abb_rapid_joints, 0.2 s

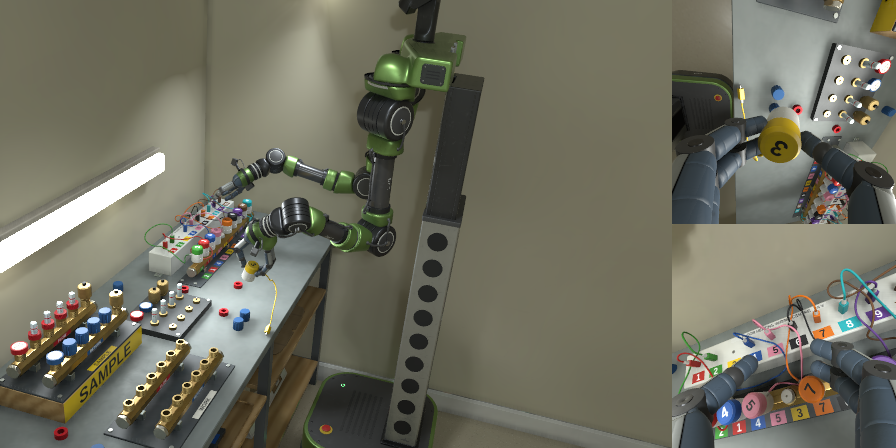R joints -7 8 93 48 -51 83, 683 -86 201, 70 6 -71, -17 -95 -25, 50, tips 0 -34 146, 12 33 147, -12 33 147. L joints 56 -10 130 46 -86 142, 370 435 241, 26 -14 -96, 97 7 25, 27, tips 0 21 143, 12 -24 146, -12 -24 146. Torso joints 733. Base. Camera -161 1931 1119, 18 -89 -41, -96 -24 10
T_ROB_R: MoveAbsJ [-7.0,8.5,93.2,47.9,-50.8,82.9], vmax, fine, tool0;
T_ROB_R: g_MoveTo 49.8;
T_ROB_R: Set_thumb [0.0,-33.9,145.5];
T_ROB_R: Set_index [11.5,33.2,146.8];
T_ROB_R: Set_middle [-11.5,32.8,146.7];
T_ROB_L: MoveAbsJ [56.0,-9.6,129.7,45.8,-86.4,141.7], vmax, fine, tool0;
T_ROB_L: g_MoveTo 27.4;
T_ROB_L: Set_thumb [0.0,20.7,143.2];
T_ROB_L: Set_index [11.5,-23.8,146.0];
T_ROB_L: Set_middle [-11.5,-23.8,145.9];
Set_torso [733.3];
Set_base [0.0,0.0,0.0];

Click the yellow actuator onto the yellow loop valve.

T_ROB_R: MoveAbsJ [-0.8,1.4,101.4,49.0,-59.0,80.4], vmax, fine, tool0;
T_ROB_R: g_MoveTo 50.0;
T_ROB_R: Set_thumb [0.0,-33.3,145.5];
T_ROB_R: Set_index [11.5,32.7,146.7];
T_ROB_R: Set_middle [-11.5,33.2,147.2];
T_ROB_L: MoveAbsJ [57.9,-2.1,133.5,58.6,-100.0,145.9], vmax, fine, tool0;
T_ROB_L: g_MoveTo 12.6;
T_ROB_L: Set_thumb [0.0,-12.4,126.1];
T_ROB_L: Set_index [11.5,9.1,131.0];
T_ROB_L: Set_middle [-11.5,9.1,131.0];
